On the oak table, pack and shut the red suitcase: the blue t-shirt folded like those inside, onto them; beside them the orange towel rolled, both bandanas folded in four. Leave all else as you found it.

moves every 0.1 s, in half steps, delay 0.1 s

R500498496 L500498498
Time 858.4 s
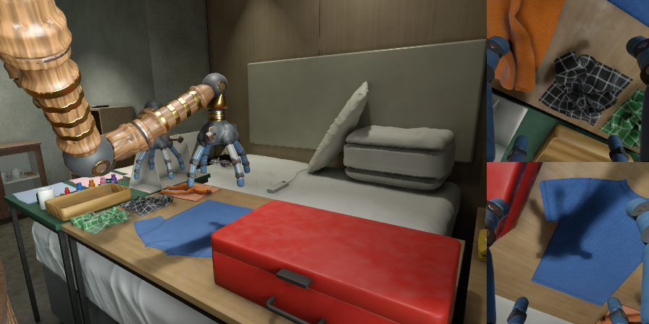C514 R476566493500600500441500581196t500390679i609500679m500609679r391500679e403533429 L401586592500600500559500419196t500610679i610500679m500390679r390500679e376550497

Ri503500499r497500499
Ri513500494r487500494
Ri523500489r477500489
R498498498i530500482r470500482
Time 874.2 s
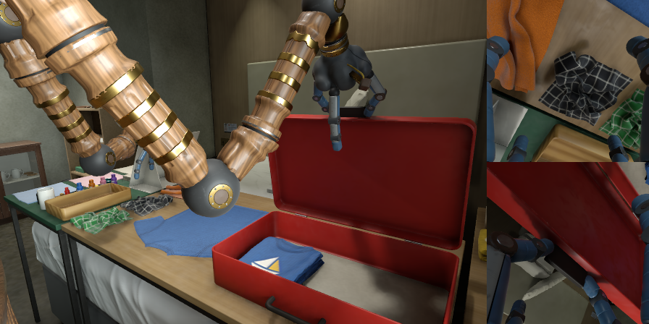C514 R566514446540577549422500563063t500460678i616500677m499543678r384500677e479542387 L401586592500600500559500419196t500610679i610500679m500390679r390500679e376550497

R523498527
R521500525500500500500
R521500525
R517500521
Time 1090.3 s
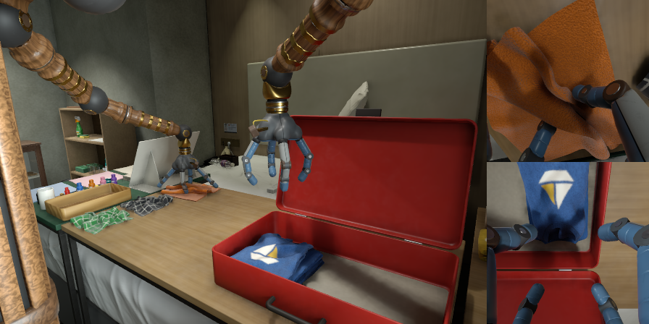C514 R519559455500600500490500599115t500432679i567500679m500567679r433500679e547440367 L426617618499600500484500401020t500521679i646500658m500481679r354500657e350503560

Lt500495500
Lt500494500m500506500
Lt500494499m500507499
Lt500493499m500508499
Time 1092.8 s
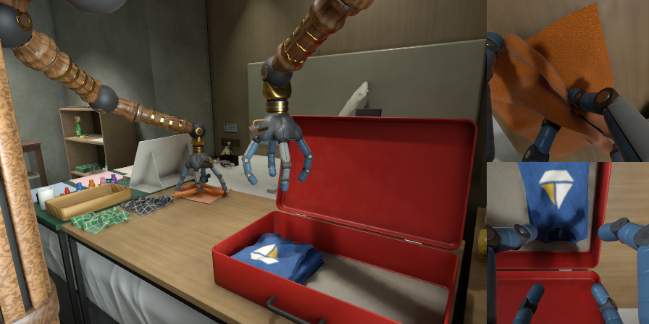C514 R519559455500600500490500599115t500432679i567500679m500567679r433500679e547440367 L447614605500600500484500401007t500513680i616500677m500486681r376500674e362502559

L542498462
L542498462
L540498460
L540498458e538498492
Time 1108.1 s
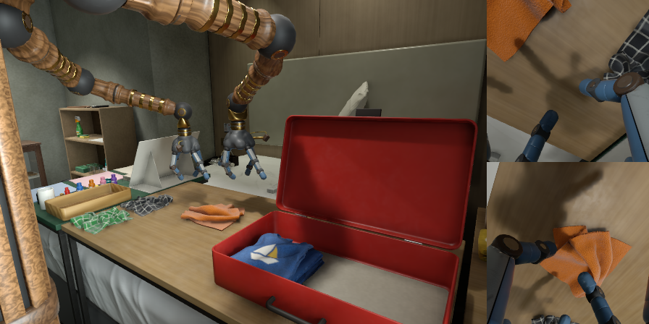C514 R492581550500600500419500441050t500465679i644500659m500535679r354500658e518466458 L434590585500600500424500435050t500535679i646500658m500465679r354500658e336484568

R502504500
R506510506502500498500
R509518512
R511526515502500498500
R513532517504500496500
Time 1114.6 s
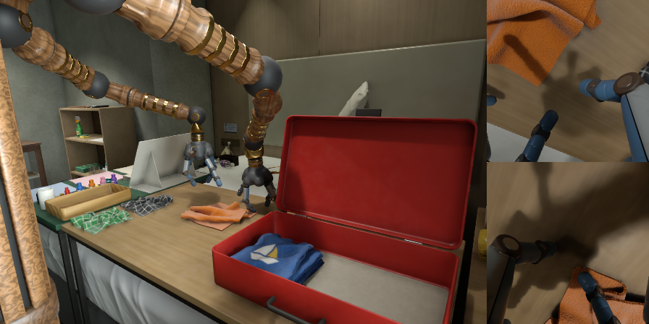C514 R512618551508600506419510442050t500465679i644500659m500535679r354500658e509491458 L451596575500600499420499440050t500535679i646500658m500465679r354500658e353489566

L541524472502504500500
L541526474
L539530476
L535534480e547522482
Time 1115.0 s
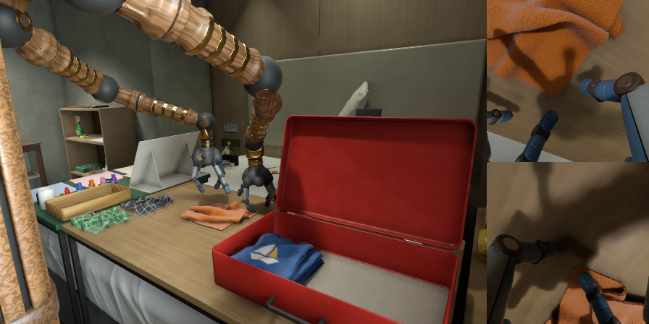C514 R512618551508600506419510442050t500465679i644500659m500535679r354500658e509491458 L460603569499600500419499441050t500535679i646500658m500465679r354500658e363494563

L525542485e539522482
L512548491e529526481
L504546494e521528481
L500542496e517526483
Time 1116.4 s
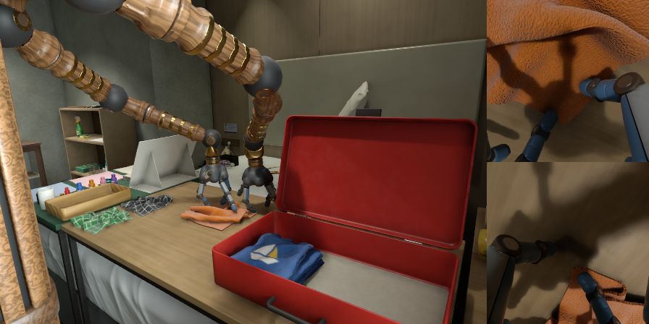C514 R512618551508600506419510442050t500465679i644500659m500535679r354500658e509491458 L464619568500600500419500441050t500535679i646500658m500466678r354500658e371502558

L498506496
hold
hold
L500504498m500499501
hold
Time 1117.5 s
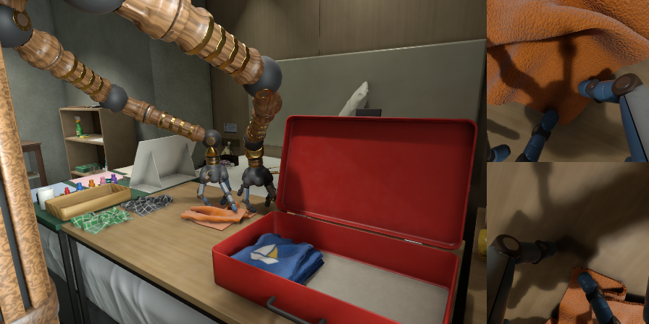C514 R512618551508599506419510442050t500465679i644500659m500535679r354500658e509491458 L464619568500600500419500441043t500531679i646500658m500468679r354500658e371502558

Lt500495500m500504500
Lt500495500m500504500
Lt500495500
Rm501503502 Lt500496500m500503501
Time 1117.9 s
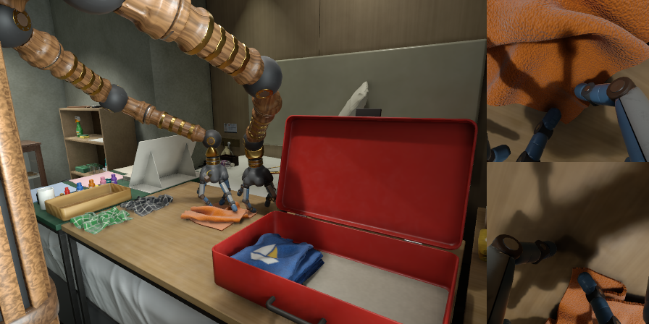C514 R512618551508599506419510442050t500465679i644500659m500535679r354500658e509491458 L464619568500600500419500441032t500525678i646500658m500473678r354500658e371502558

Lt500496500m500503501
Lt500496501m500503501
Rm501504502 L498506496t500496500m500504500
Lt500495500m500504500
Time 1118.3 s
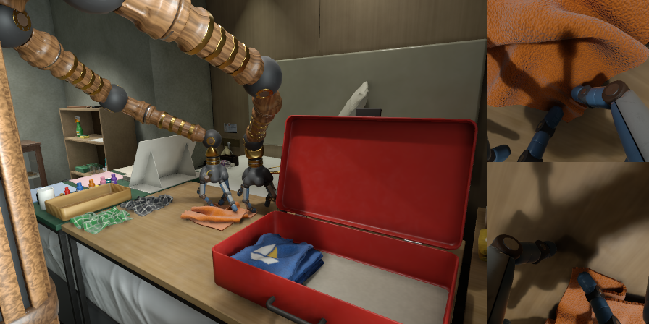C514 R512618551508600506419510442050t500465679i644500659m500534679r354500658e509491458 L464619568500600500419500441022t500519679i646500658m500478678r354500658e371502558

L498504498t500495500m500504500
L498504498m500503501
Lt500496501m500503501
Lt500496501m500504501
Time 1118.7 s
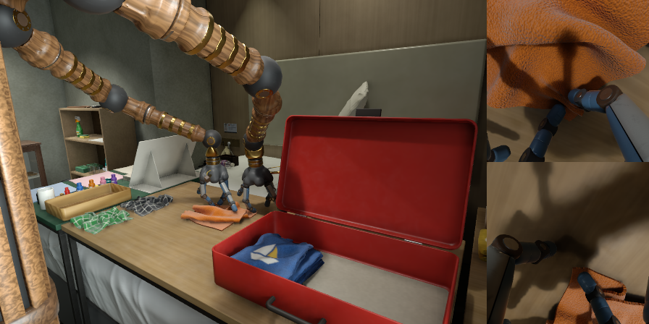C514 R512618551508600506419510442050t500465679i644500659m500534679r354500658e509491458 L464619568500600500419500441011t500513679i646500658m500483678r354500658e371502558

Lt500495500m500504500
Lt500495500m500505500
Lt500494500m501500500
Lt500494497i498500501m500508496r501500501
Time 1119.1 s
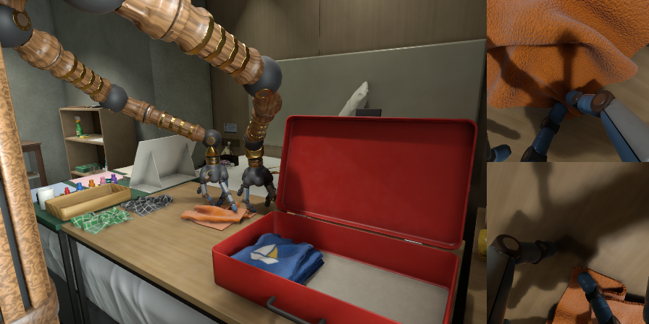C514 R512618551508599506419510442050t500465679i644500659m500535679r354500658e509491458 L464619568500600500419500441005t500509680i646500658m500484680r354500658e371502558

L498506498t500488493i493500506m500518491r505500504
Lt500484490i492500506m500525486r509500507
L498504498i492500506r508500506
Rm502505501 Lt500484490i492500506r508500506
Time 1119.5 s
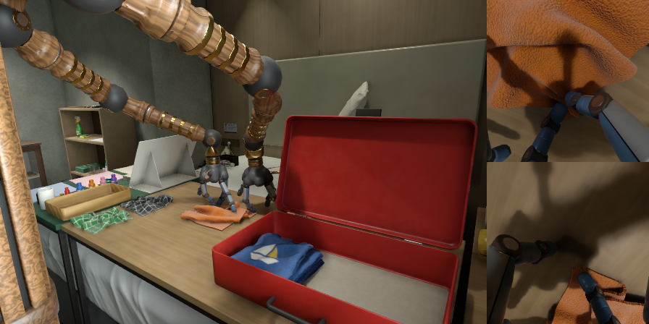C514 R512618551508600506419510442050t500465679i644500659m500534679r354500658e509491458 L464619567500600500419500441002t500508680i638500664m500486679r362500664e371502558

Li492500505r508500506
Li492500505r508500505
Li492500505r508500505
Rm501504502 Li492500505r508500505
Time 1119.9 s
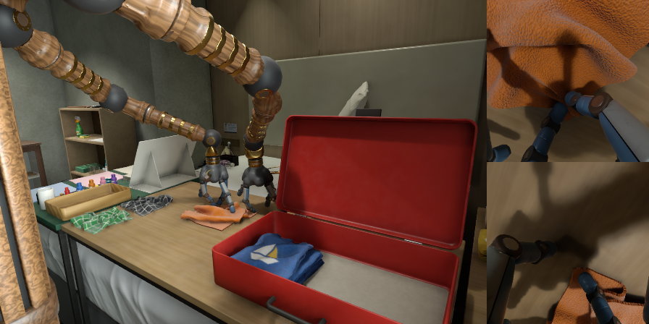C514 R512618551508599506419510442051t500465679i644500659m500535679r354500658e509491458 L464619567500600500419500441002t500508679i628500670m500486679r372500671e371502558

Li492500504r509500505
Li491500504
Li493500504
Lr504500502
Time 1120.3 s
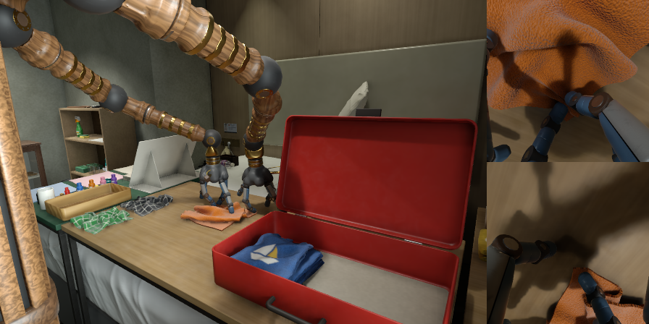C514 R512618551508599506419510442050t500465679i644500659m500535679r354500658e509491458 L464619567500600500419500441002t500508679i621500674m500486679r380500675e370502558

Li495500503
Lr503500501
Rm500504502 Li495500502
Lr501500500
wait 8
R500502498 L498500498
R500504500m501503501 L498494500
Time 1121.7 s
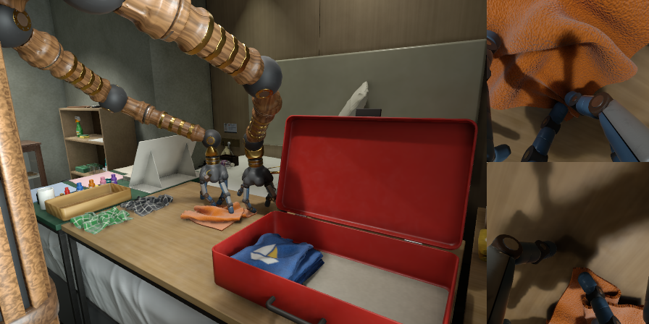C514 R512618551508600506419510442051t500465679i644500659m500535679r354500658e508491458 L464618567500600499419500441002t500508679i619500675m500486679r384500677e370502558

R502504504 L498488502
R504504506m500503501 L500482504
R504504510 L500480508
R503504516m499501501 L499482512
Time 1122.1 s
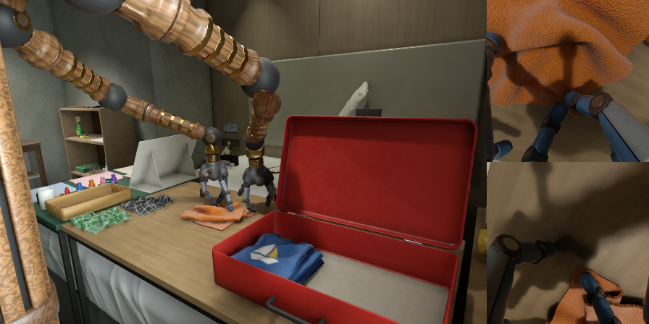C514 R513618553508600506419510442052t500465679i644500659m502537679r354500658e506492460 L464615569500600500419500441002t500508679i616500677m500486679r384500677e370500559

R503504518m498501501 L499490518
R503504518 L499496524
R503504518m497500502 L501498524
R503504516 L501498524
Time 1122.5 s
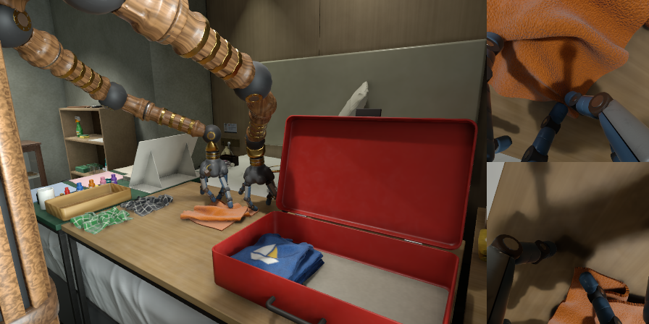C514 R514618557507600505419509442051t500465679i644500659m502535679r354500658e501494463 L464614574499600500419500441002t500508679i616500677m500486679r384500677e370500559

R501504512m497501502 L501498524
R502504510m497502501 L501498524
R501504512m497502501 L501498522
R500504510 L501498522
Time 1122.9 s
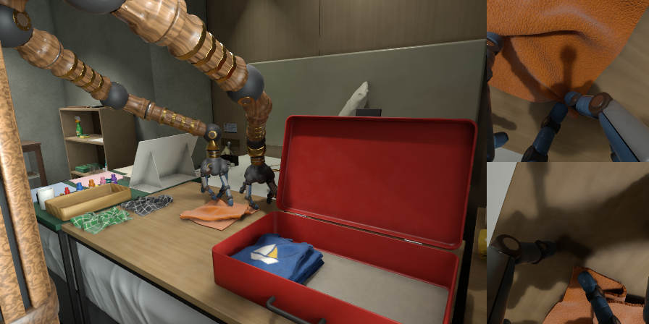C514 R515618561507600506419509442049t500465679i644500659m500534679r354500658e496496467 L464614580499600500419499441002t500508679i616500677m500486679r384500677e371500559

R500502508m497503501 L501498522e518496497
R500502506 L501498520
R500502504 L501498514
L502498508
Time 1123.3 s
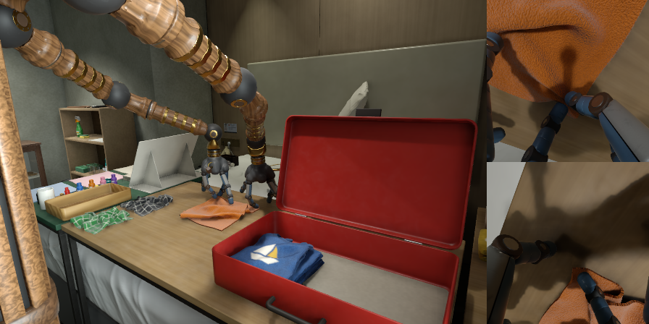C514 R515618563507600506419509442049t500465679i644500659m500534678r354500658e492497469 L464614584499600500419499441002t500508679i616500677m500486679r384500677e373499559

Rm498503502
R496502496m498504502
hold
hold
Rt500503500m499500501
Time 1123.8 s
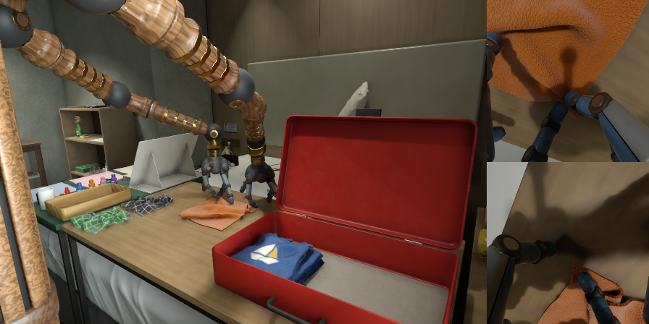C514 R515618563508600506419510442049t500465679i644500659m500534678r354500658e491497469 L464614585500600500419500441002t500508679i616500677m500486679r384500677e373499558

R496500494t500509500m500493501
R494496494t500512500m500489501
R494492494t500512500m500489501
R492490494t500508500m500491500
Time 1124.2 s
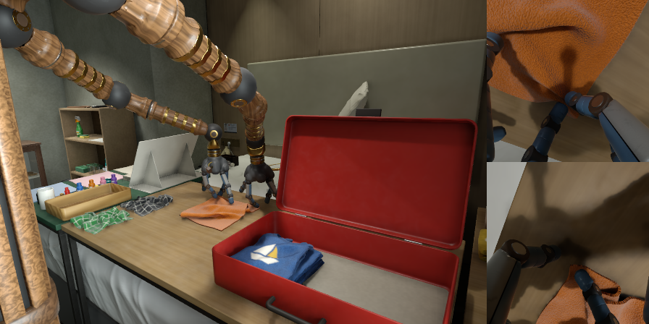C514 R514618563508600506419510442028t500477679i644500659m500524680r354500658e493496468 L464614585500600500419500441002t500508679i616500677m500486679r384500677e373499558

R492490494t500507497i500500499m500490495r502500502 L498496498
R494490494t500502500i502500498m500497499r500500499
R496492494t500503499i502500498m500495498r501500500
Rt500510495i500500499m500486493r504500504
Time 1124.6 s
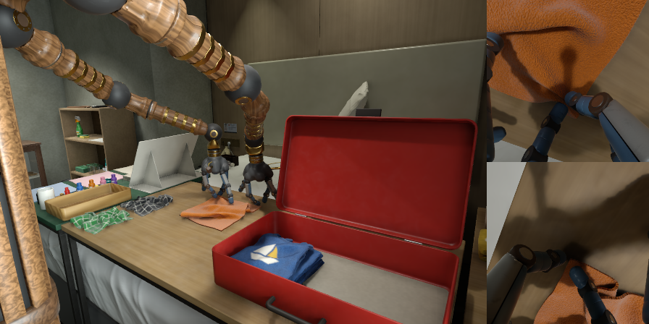C514 R513617563508599506419510442015t500483678i643500661m500517678r356500658e496495467 L464614585500600500419500441002t500508679i616500677m500486679r384500677e373499559

R498496496t500501500i503500497m500501501r498500499
Rt500500501m500500501r499500500
Rt500505497i502500498m500494496r503500503
Rt500499501i505500495m500501501r500500499
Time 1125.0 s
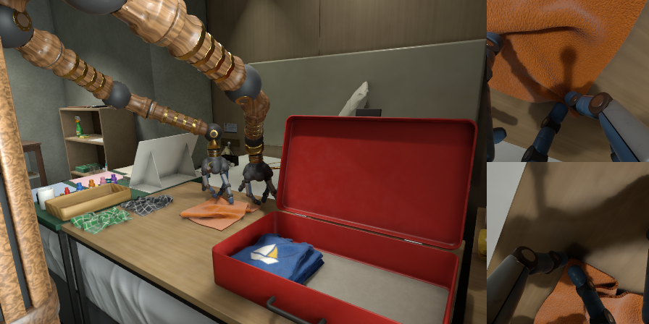C514 R513616563508599506419510442003t500488676i640500663m500511675r356500659e495495467 L464614585500600500419500441002t500508679i616500677m500486679r384500677e373499559

Rt500495503i503500497m500505504r498500498
R498496494i503500497r497500497
R496496492
hold
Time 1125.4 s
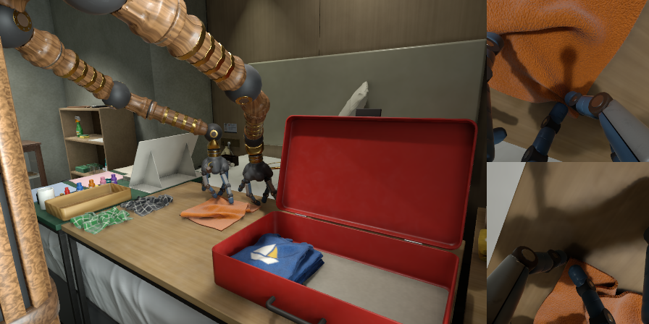C514 R513616563508599506419510442012t500484679i637500665m500516679r354500658e496494467 L464614585500600500419500441002t500508679i616500677m500486679r384500677e373499559

hold
Ri506500495
R498496496
hold
R498494496i505500496e492504508 Le510506498
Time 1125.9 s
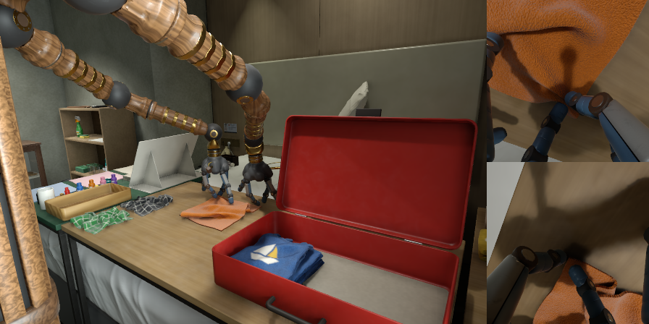C514 R513616563508599506419510442013t500483679i639500664m500516679r354500657e496494467 L464614585500600500419500441002t500508679i616500677m500486679r384500677e373499559

Ri505500496e500504506 Le508508500
Ri505500496e506510502 L500496496e504512502
Ri504500496e508514500 Le502516504
Re510516500 Le502520506
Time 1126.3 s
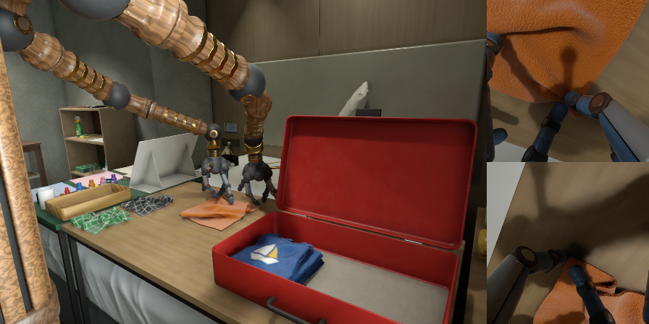C514 R513616563508599506419511442013t500483679i644500660m500516679r354500657e500495466 L464614585500600500419500441002t500508679i616500677m500486679r384500677e372501560

R500494496e510518500 L500496498e502520506
Re512520499 Le502520506
Re510520498 Le502522508
Re510522500 Le500524506
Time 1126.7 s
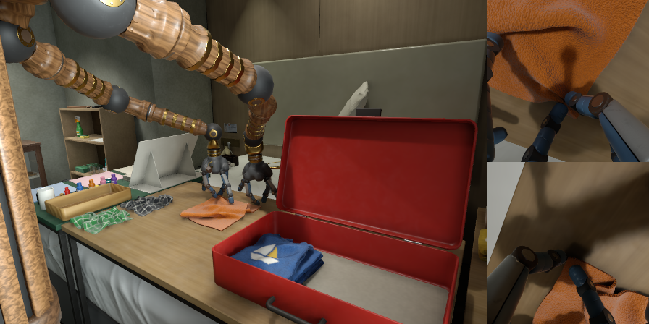C514 R513616563509599507419511442013t500483679i646500658m500516679r354500657e505497465 L464614585500600500419500441002t500508679i616500677m500486679r384500677e369504563

R500498496e508522500 Le502524506
Re506522502 Le504522506
Re504520502 Le504520504
Re502518502 L500498498e506518502
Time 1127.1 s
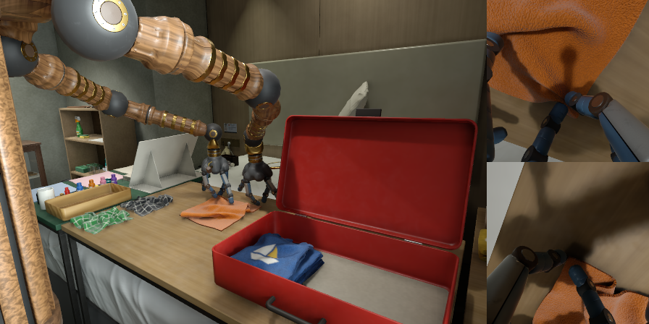C514 R513616563509599507419511442013t500483679i646500657m500516679r354500657e509499463 L464614585500600500419500441002t500508679i616500677m500486679r384500677e367508565

Re498518504 Le506516500
hold
R500500498e492514506 Le508510498
hold
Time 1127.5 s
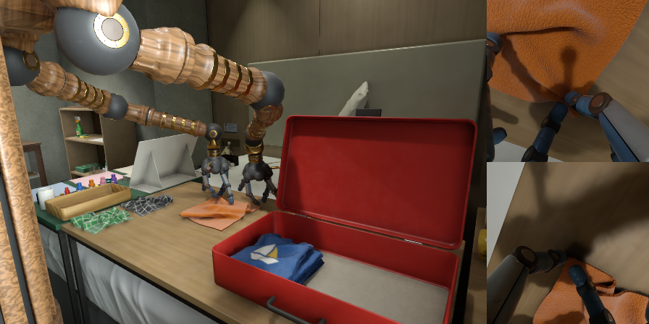C514 R513616562508599506419510442013t500483679i646500657m500516679r354500657e511501463 L464614585500600500419500441002t500508679i616500677m500486679r384500677e367510566

R498500496
L500498498
hold
hold
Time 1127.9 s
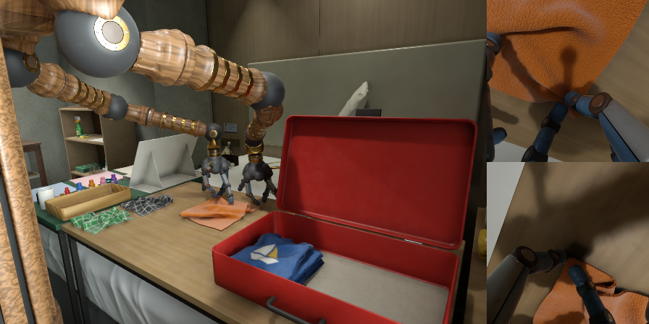C514 R513616562508599506419510442013t500483679i646500657m500516679r354500657e511501463 L464614585500600500419500441002t500508679i616500677m500486679r384500677e367511566

hold
R496498496
R492498496500500502500
R486498493498500504500
R482498491496500506500
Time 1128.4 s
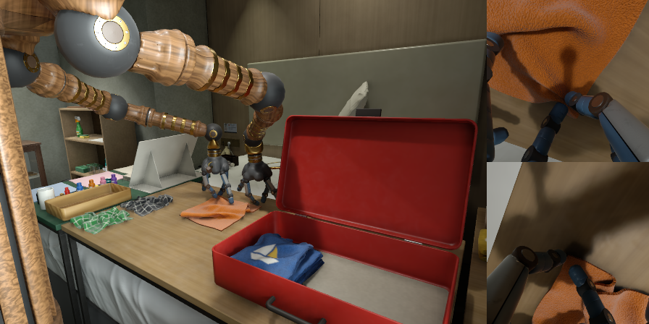C514 R511616562507600505419509442013t500483679i646500657m500516679r354500657e511501463 L464614585499600500419500441002t500508679i616500677m500486679r384500677e367511566

R478498491496500508500
R476498491494498508500
R476498493494498510500
R476498493491500512500
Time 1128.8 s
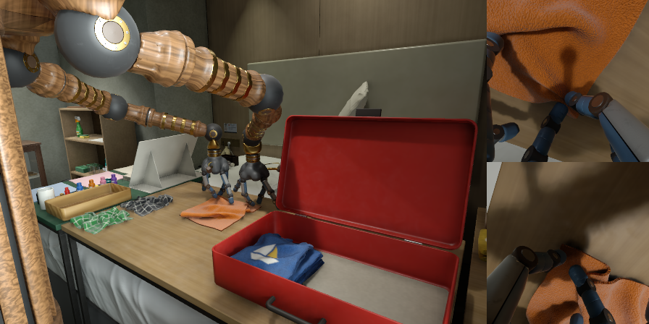C514 R506616561501600501419501441013t500483679i646500657m500516679r354500657e509503464 L464614585500600500419500441002t500508679i616500677m500486679r384500677e367511566

R482498493491500512500
R486500493491500512500
R492504494494500510500
R496506496
